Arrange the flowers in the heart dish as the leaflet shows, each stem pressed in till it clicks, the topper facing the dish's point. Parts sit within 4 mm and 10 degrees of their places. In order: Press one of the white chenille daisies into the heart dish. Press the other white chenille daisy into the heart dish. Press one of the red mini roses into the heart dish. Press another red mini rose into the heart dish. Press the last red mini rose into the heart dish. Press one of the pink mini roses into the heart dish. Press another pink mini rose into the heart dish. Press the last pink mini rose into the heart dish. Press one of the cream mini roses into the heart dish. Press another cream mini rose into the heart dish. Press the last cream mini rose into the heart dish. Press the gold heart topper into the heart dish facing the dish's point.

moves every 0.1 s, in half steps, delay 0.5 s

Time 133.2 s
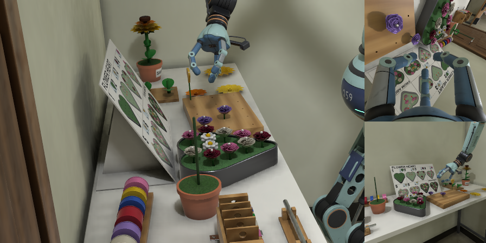C522 R505622646479563425467423445040t500472646i524514647m476513647e568513678

R472498602500490488500
R472500600500492488500
R474512584500494490500
R478526562500494494500
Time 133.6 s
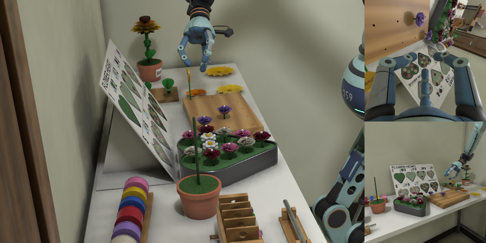C522 R499622669494564423462427443040t500472646i524514647m476513647e562523691

R488530524
R498526490500500500500
R502516480
R500510488
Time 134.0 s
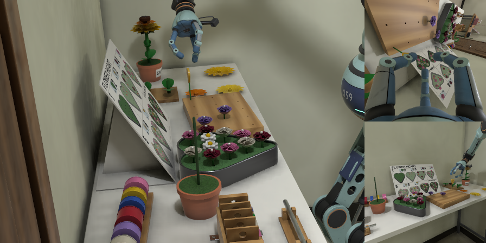C522 R493621692506564424459432439040t500472646i524514647m476513647e556538703

R500504496
R500502498
hold
hold
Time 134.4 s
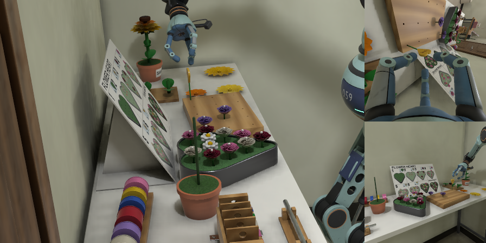C522 R491627699510564424458433438040t500472646i524514647m476513647e553549707

hold
R504518484t500505500i496498500m505498500
R508536470
R508540464t500505500i496497500m505498500
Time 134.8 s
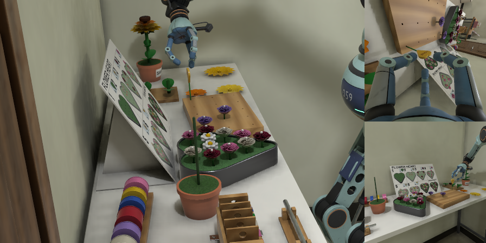C522 R491628697510564424458433438040t500472646i524514647m476513647e553549707

R504532466t500505500i495497500m505497500
R500518478t500505500m505497500
Rt500505500i495498500m505497500
Rt500505500i495497500m505497500
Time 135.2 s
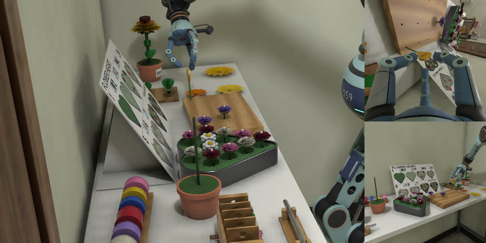C522 R491630696510564424458433438038t500473646i524514647m476513647e553548706

Rt500505500i495497500m505497500
Rt500505500i495497500m505497500
Rt500505500i495497500m505497500
Rt500505500i495497500m505497500
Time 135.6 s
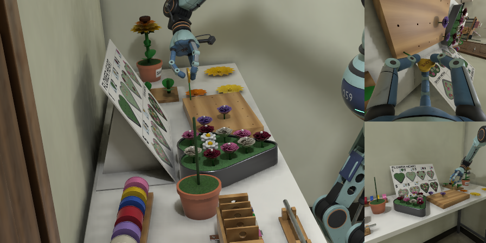C522 R492636689510564424458433438023t500481647i518510647m483510647e551549703

Rt500500499i494497499m501499499
Rt500499499i494497499
Ri493497499
Rt500506498i492496495m510494495
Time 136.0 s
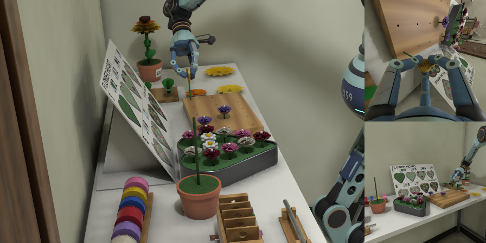C522 R492636689510564424458433438012t500486647i512507647m488507647e551549703

Rt500516492i481490486m523487486
Rt500524486i472485475m532482475
Rt500523485i471486474m534481472
hold
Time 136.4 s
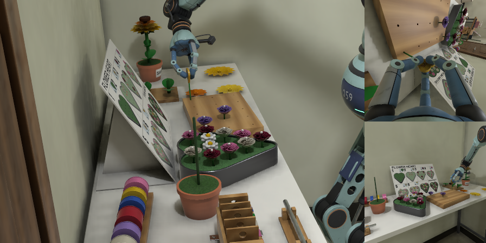C522 R492636689510564424458433438009t500487646i509505647m488507648e551549703

hold
R500480500
R500458500
R502440500
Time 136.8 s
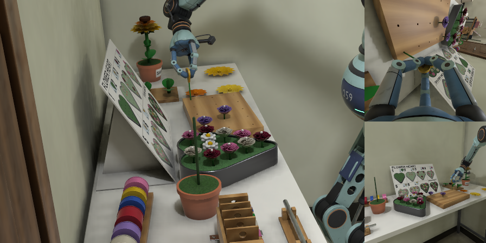C522 R492636689510564424458433438001t500492645i506501645m490506647e551549703

R502430498
R502418484
R506416464500500498500
R514440434
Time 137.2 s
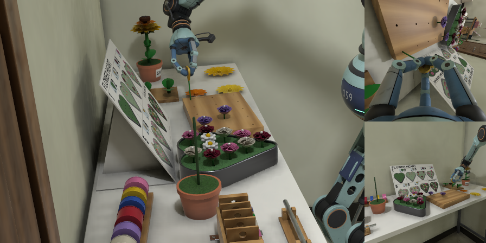C522 R492633689510564424458433438001t500492644i506500645m490506647e552548703

R520470410500502500500
R522490398
R522496396500502500500m531480473
R520500396
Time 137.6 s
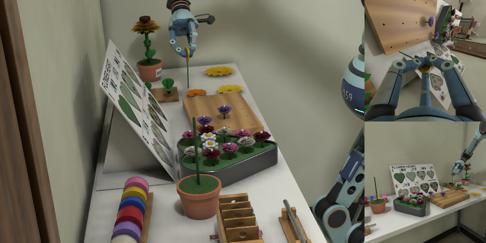C522 R493617687510564424458433438001t500492644i506500645m491506647e555538700

R522500396500502498500
R522500398
R520500398500502500500
R520500396500504500500
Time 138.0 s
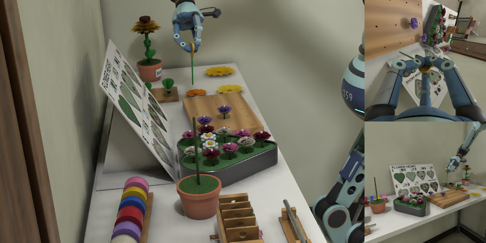C522 R497611667509565424457434439001t500492644i506500645m491506647e560525690

R522500398
R522498398500502500500
R522498396
R520500398500504500500
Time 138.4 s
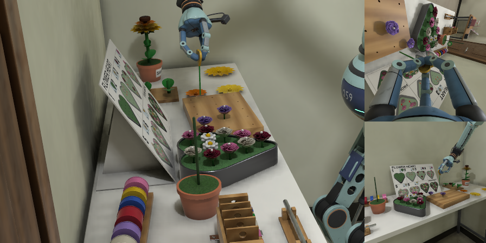C522 R502611644508564424456434439001t500492644i506500645m491506647e564518679

R520500398
R522500398
R520506400498502500500
R518522412
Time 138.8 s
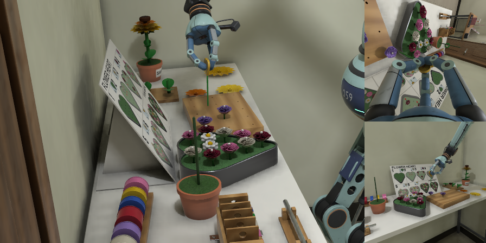C522 R506611621507565424455434440001t500492644i506500645m491506647e567513668

R514536430
R508540462
R502534488
R500524500
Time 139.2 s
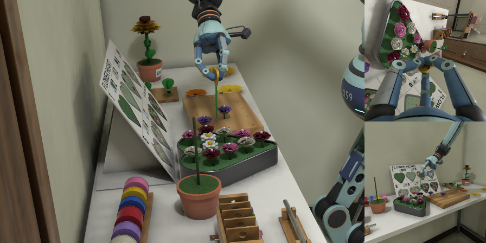C522 R510611601506565424454434441001t500492644i506500645m491506647e571511658

R500514500
hold
R500502500
hold
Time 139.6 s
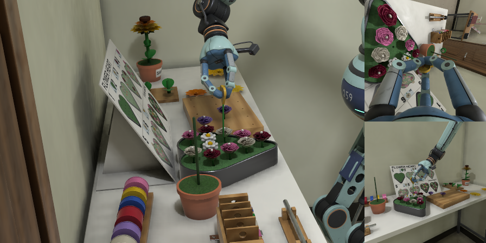C522 R513619586505564423453434441001t500492644i506500645m491506647e569515651

hold
R502502502
R504504502
R506506502
